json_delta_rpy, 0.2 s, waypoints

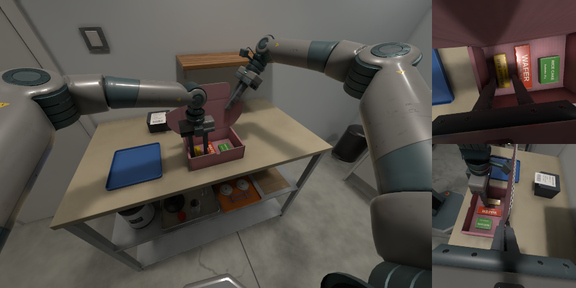R 723 -194 184, -7 58 -81, 99 12 0, 3. L 609 -44 35, 0 0 -100, 12 -99 0, 43. Base. Camera 140 -19 484, 74 -16 -65, -21 -98 0

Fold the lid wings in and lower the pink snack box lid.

{"right": {"position": {"x": -0.2, "y": 0.0, "z": 0.2}, "rotation": {"roll": 0.0, "pitch": -0.1, "yaw": -0.1}, "grip": 0.00}, "left": {"position": {"x": 0.0, "y": 0.0, "z": 63.0}, "rotation": {"roll": -4.0, "pitch": 0.1, "yaw": 4.5}}, "base": {"forward": 0.0, "left": -0.1, "turn_left": 0.0}}
